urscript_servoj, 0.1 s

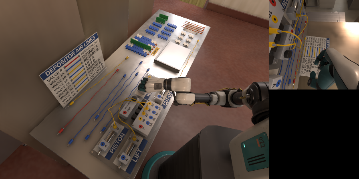R joints -19 33 132 -3 -47 -21, 421 -358 1017, 57 -57 -59, 77 62 16, 11, tips 17 28 106, 17 66 108, 6 44 74, -10 40 66, -22 39 59. Torso joints 411. Base. Camera 416 168 1688, 5 -58 -81, -98 -19 7
servoj([-0.3337, 0.5840, 2.3051, -0.0589, -0.8259, -0.3732])
rq_move(225)
set_thumb([0.017, 0.028, 0.106])
set_index([0.017, 0.066, 0.108])
set_middle([0.006, 0.044, 0.074])
set_ring([-0.010, 0.040, 0.066])
set_little([-0.022, 0.039, 0.059])
set_torso([0.411])
set_base([0.000, 0.000, 0.0000])

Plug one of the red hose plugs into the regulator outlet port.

servoj([-0.3446, 0.5938, 2.3124, -0.0680, -0.8245, -0.3565])
rq_move(224)
set_thumb([0.017, 0.028, 0.107])
set_index([0.017, 0.065, 0.107])
set_little([-0.021, 0.039, 0.059])
set_base([0.040, 0.014, 0.0738])
